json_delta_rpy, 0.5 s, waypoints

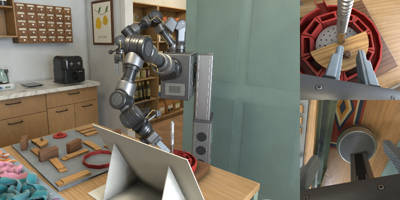R 453 -12 355, 0 0 -100, 0 -100 0, 110. L -21 668 123, -56 -37 -74, -56 83 0, 24. Base. Camera -241 1643 563, 27 -94 -22, -96 -28 0

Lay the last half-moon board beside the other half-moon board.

{"right": {"position": {"x": 0.0, "y": -0.1, "z": 0.0}}, "left": {"position": {"x": 31.4, "y": 26.5, "z": 69.1}, "rotation": {"roll": 2.0, "pitch": -0.6, "yaw": 3.4}, "grip": 0.27}, "base": {"forward": -0.2, "left": 0.0, "turn_left": 0.0}}
